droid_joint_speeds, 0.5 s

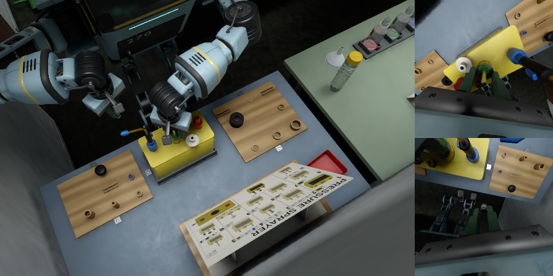R joints 148 59 -99 131 113 -92 46, 363 -240 321, -1 1 -100, 41 -91 -2, 16. L joints 131 -6 -99 72 106 -84 32, 484 -107 248, 0 -1 -100, -71 -70 0, 37. Torso joints 397. Base. Camera 895 -215 1141, -35 20 -92, 49 87 0

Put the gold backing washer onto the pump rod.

[0.01, 0.00, 0.01, 0.00, 0.01, -0.01, 0.00, 0.88, 0.27, 0.19, 0.09, 0.28, 0.21, -0.11, 0.36, 0.66, -0.004, 0.000, 0.000, 0.000]
